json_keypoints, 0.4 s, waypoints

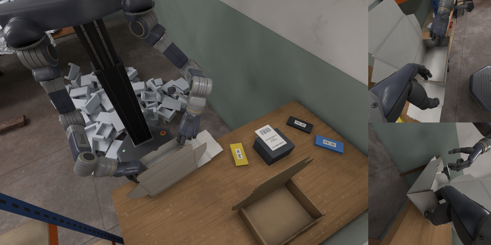R 543 -60 871, 48 16 -86, -11 99 13, 6, tips 14 37 124, 23 57 125, 6 57 124, -11 44 55, -22 42 51. L 478 181 962, -26 4 -96, -64 74 21, 59, tips 15 -10 125, 24 -84 125, 6 -84 125, -10 -40 67, -21 -39 60. Base. Camera 913 18 1643, -57 22 -79, 45 89 -8
{"right": {"points": [485.5, -79.4, 974.6, 544.4, -72.6, 869.5, 541.7, -47.4, 872.7], "thumb": [14.3, 36.5, 123.7], "index": [23.4, 57.4, 124.7], "middle": [6.3, 56.9, 124.1], "ring": [-10.6, 43.8, 55.4], "little": [-22.0, 41.9, 50.6]}, "left": {"points": [509.4, 176.2, 1077.9, 452.3, 210.2, 970.4, 503.5, 151.7, 954.0], "thumb": [15.0, -9.7, 124.8], "index": [23.8, -84.0, 125.1], "middle": [6.3, -84.3, 125.4], "ring": [-9.8, -40.2, 66.5], "little": [-21.1, -39.1, 59.7]}, "base": [0.0, 0.0, 0.000]}

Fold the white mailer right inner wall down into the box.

{"right": {"points": [485.2, -79.1, 965.8, 542.2, -74.4, 859.3, 539.1, -44.8, 863.2], "thumb": [14.3, 33.6, 123.8], "index": [23.5, 60.0, 124.7], "middle": [6.4, 59.7, 124.4], "ring": [-9.8, 42.8, 56.5], "little": [-22.2, 42.2, 50.9]}, "left": {"points": [533.8, 190.7, 1081.7, 461.6, 201.6, 980.5, 513.5, 160.7, 962.2], "thumb": [15.1, -14.9, 124.8], "index": [23.8, -76.9, 125.2], "middle": [6.3, -77.3, 125.4], "ring": [-9.9, -40.2, 66.6], "little": [-21.8, -39.1, 59.6]}, "base": [0.0, 0.1, 0.001]}
